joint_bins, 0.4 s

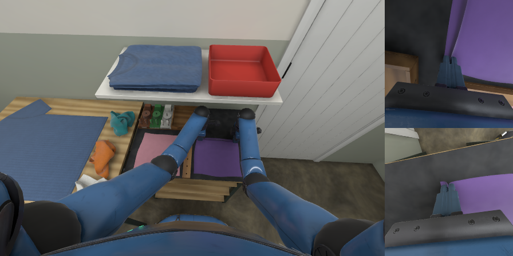R joints 1 24 75 0 -99 -91, 583 -225 15, 0 0 -100, -100 0 0, 2. L joints -25 35 56 0 -91 115, 588 -18 15, 0 -1 -100, -100 0 0, 2. Torso joints 618. Head 3 54. Camera 103 4 794, 58 3 -81, 5 -100 0

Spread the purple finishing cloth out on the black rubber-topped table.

129 117 161 129 118 127 1 125 114 167 123 112 131 4 128 128 128
